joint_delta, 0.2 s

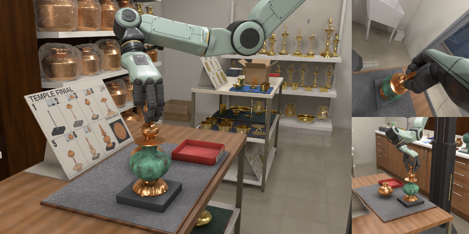R joints -27 39 64 38 -109 -95, 540 364 254, 1 0 -100, -68 73 0, 20, tips 21 36 148, 31 75 150, 8 75 149, -13 52 67. Torso joints 824. Camera 204 1152 476, 30 -92 -26, -95 -32 1

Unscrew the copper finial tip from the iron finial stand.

R497517467496486463485t498513497i499495499m500495497r500500500
